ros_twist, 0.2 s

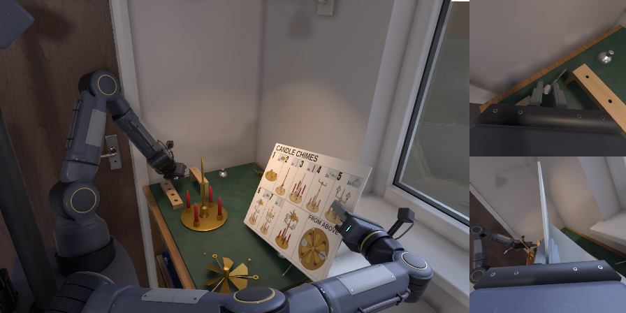R 646 -216 274, 18 98 1, 86 -16 -49, 3. L 441 476 52, 44 55 -71, 78 -63 0, 19. Base. Camera 133 -667 717, 40 80 -44, 90 -44 2

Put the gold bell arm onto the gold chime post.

right_twist: {linear: {x: 0.000, y: 0.000, z: 0.000}, angular: {x: 0.00, y: 0.00, z: 0.00}}
right_gripper: {position: 0.000}
left_twist: {linear: {x: 0.003, y: 0.004, z: -0.004}, angular: {x: 0.00, y: 0.00, z: 0.00}}
left_gripper: {position: 0.009}
cmd_vel: {linear: {x: 0.000, y: 0.000}, angular: {z: 0.00}}
